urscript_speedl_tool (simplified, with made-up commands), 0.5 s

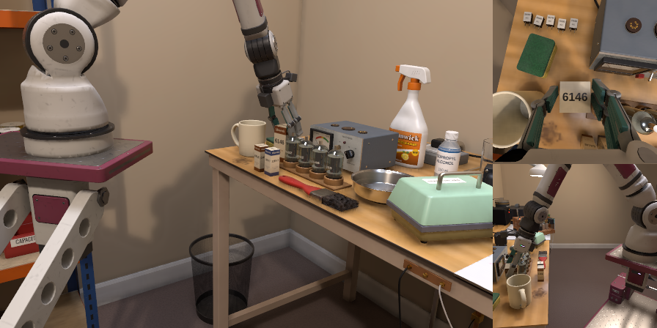R 115 245 1133, 32 91 28, 66 0 -75, 58. Camera 333, 1 29 96, 100 -2 0

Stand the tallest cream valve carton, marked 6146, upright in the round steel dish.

speedl(in_tool([-0.001, 0.001, 0.001, 0.00, 0.01, 0.00]), a=5)
rq_move(167)
